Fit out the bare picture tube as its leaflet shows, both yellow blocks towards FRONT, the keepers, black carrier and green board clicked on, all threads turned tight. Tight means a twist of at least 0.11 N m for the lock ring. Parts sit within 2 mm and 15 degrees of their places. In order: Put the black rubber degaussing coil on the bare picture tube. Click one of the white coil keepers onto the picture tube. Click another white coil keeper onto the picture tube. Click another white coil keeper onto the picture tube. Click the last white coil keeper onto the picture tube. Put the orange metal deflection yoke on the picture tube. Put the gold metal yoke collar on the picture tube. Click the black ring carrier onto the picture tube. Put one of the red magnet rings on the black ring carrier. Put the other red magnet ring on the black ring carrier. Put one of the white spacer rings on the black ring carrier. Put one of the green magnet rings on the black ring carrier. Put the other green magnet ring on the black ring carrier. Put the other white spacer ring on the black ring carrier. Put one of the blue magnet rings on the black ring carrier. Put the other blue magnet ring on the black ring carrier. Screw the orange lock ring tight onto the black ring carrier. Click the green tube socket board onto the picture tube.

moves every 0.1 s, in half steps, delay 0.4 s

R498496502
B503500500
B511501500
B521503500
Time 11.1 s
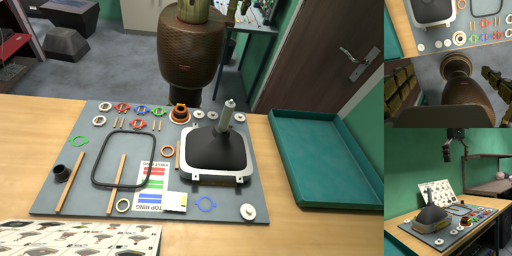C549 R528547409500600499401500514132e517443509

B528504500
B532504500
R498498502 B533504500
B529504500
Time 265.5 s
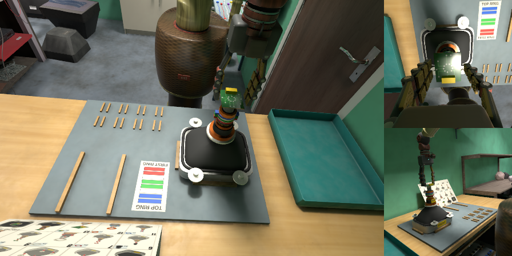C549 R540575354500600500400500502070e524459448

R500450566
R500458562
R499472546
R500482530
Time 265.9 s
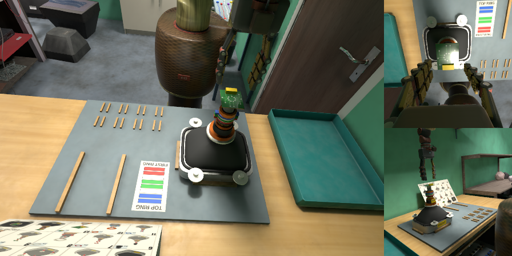C549 R540564361500600499400500502069e523454458

R499492514
hold
hold
R498496504
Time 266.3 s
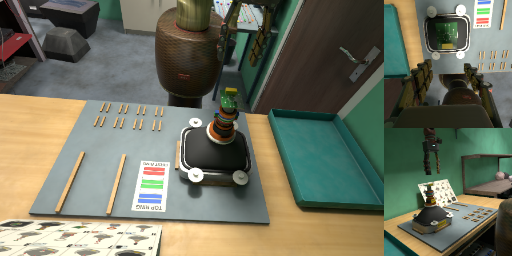C549 R540558371500600499400500502069e522449467

hold
R498494506
hold
hold
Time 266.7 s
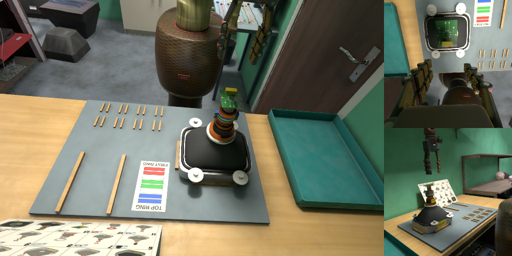C549 R540558371500600500400500502070e522449468

hold
hold
hold
hold
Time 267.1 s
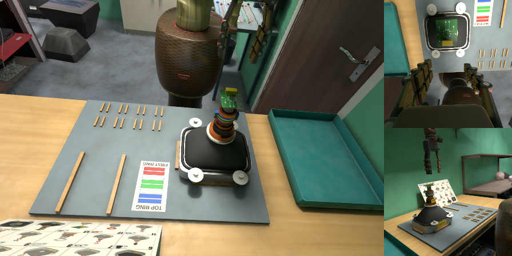C549 R540557371500600500400500502069e522449468

hold
hold
hold
hold
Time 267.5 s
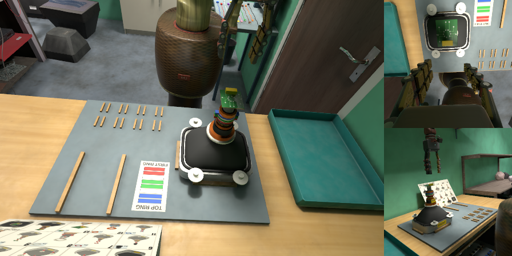C549 R540557371500600500400500502069e522449468

hold
hold
hold
hold
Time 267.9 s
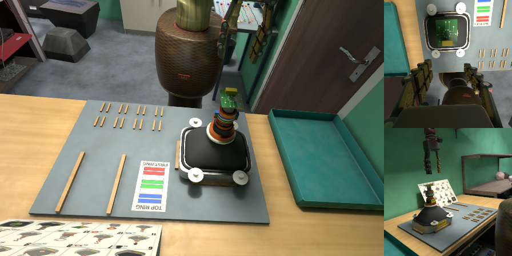C549 R540557371500600500400500502069e522449468

done
